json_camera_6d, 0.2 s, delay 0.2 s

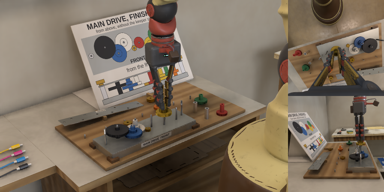R 58 14 1409, 4 91 42, -93 19 -33, 11. Camera 732, -3 -90 -43
{"arm": {"position": [0.058, 0.014, 1.409], "rotation": [0.376, 0.381, -0.845, -0.926, 0.190, -0.327], "gripper": 0.011}}

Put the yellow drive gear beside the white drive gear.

{"arm": {"position": [0.058, 0.020, 1.411], "rotation": [0.376, 0.382, -0.844, -0.926, 0.189, -0.327], "gripper": 0.000}}
